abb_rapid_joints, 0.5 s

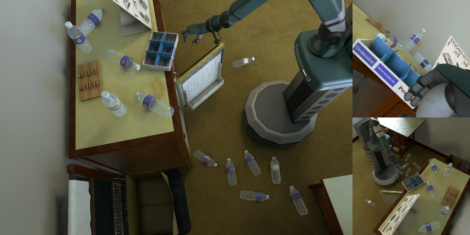R joints 18 30 111 -19 -1, 668 -180 1005, 34 -12 -93, 89 -28 36, 25, tips 15 27 124, 21 67 126, 4 67 125. Torso joints 656. Base. Camera 716 630 2001, 7 -36 -93, -99 11 -12
MoveAbsJ [17.8,30.4,110.9,-19.2,-0.6], vmax, fine, tool0;
g_MoveTo 24.9;
Set_thumb [15.2,27.1,124.1];
Set_index [21.1,66.7,125.5];
Set_middle [4.2,67.3,125.4];
Set_torso [655.6];
Set_base [0.0,0.0,0.0];

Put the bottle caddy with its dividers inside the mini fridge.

MoveAbsJ [12.7,36.0,94.0,-10.1,0.1], vmax, fine, tool0;
g_MoveTo 26.1;
Set_thumb [14.8,26.8,124.3];
Set_index [21.1,66.9,125.7];
Set_middle [4.2,67.5,125.6];
Set_base [-0.1,0.0,0.0];
